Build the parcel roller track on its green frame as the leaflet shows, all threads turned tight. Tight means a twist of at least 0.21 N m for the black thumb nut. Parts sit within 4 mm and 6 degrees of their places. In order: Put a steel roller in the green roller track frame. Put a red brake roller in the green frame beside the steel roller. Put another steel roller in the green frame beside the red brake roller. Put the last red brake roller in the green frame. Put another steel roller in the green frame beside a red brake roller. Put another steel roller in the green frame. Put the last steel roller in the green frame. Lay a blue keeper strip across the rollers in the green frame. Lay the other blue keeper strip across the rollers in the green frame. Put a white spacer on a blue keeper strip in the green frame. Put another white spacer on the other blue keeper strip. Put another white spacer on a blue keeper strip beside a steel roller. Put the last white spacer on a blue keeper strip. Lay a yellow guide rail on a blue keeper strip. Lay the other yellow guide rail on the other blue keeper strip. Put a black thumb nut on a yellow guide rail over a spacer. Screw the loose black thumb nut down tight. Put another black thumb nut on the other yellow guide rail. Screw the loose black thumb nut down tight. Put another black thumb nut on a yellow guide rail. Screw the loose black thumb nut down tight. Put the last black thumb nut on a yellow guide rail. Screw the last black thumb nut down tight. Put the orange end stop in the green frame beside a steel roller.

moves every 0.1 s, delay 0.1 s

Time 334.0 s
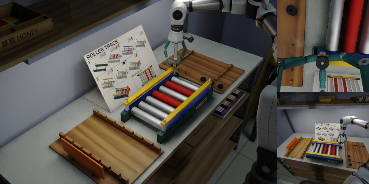C537 R544722594500600500415500448029t500479700i518510699m481510699e632640586

R500499498500424500500
R500499498500424500500t500498500i502501500
R500499498501425500500t500498500
R501498499501425500500i501501500m499501500
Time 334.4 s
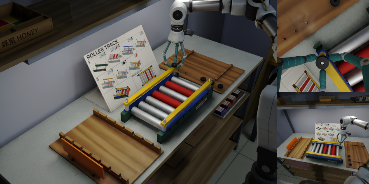C537 R544722594500600499485499401034t500477700i520511699m479511699e633642587

R501499499501425500500e500507502
R500498499500424500500
R500499499500424500500
R500498499500424500500e499505501
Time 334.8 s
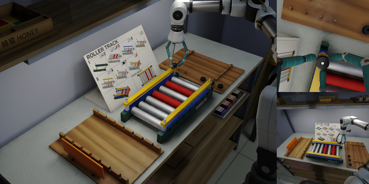C537 R544722594500600500567500425036t500476700i521512699m479512699e633644587

R501498498500425500500
R501498498500425500500
R500500498500425500500
R500500499500425500500e501506501
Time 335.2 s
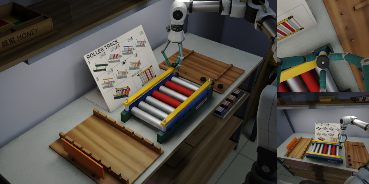C537 R544722594500600500600500503036t500476700i521512699m479512699e633646587

R500499499500424500500
R501498498500424500500
R500498498500424500500
R500499499500425500500e500505501
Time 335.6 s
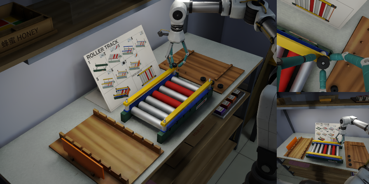C537 R544722594500600500561500579036t500476700i521512699m479512699e633647588

R500498499500425500500
R500499499500425500500
R500498498500424500500e501502500
R500498498500437500500
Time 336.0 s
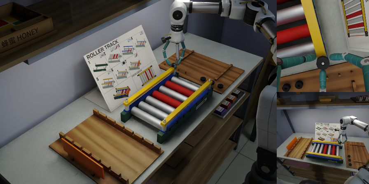C537 R544722594500600500479500598036t500476700i521512699m479512699e633649588

R500498498500461500500
hold
R500500499500495500500
hold
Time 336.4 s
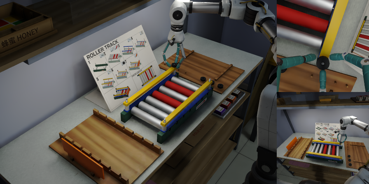C537 R544722594500600500439500579036t500476700i521512699m479512699e633649588

hold
R501498498500502500500t500503500i498499500m502499500
R500497498500504500500t500505500i493496500m506496500
R500497498500506500500t500505500i492495500m509495500
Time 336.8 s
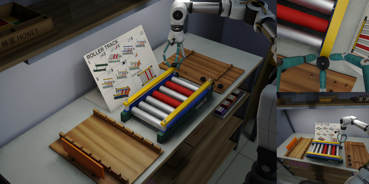C537 R544722594500600500439500579033t500477700i520512699m480512699e633649588

R500498499500512500500t500505500i496498500m503498500
R501499499500530500500t500505500i501501500m499501500
R501499498500551500500t500516495i479489492m520488492
R501499498500566500500t500531486i459477479m540476479
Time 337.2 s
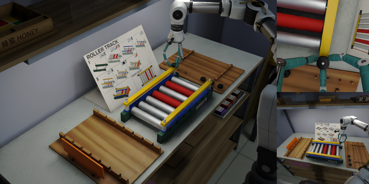C537 R544722594500600500457500590026t500482700i518510700m483511700e633649588

R500498499500573500500t500542478i446469465m552468466
R499498499501575500500t500540479m551469467e501495499
R499498499501575500500i446469465m551472468
R500497499501575500500t500539481m552476469
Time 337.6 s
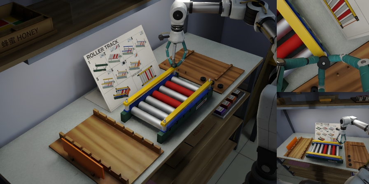C537 R544722594500600500538500593020t500485697i515510699m484504698e633648588

R501497500500575500500i448466465m553479469
R502497500500576500500m554480469
R502497500500576500500e501495499
R502497499500576500500i449466466m554481469
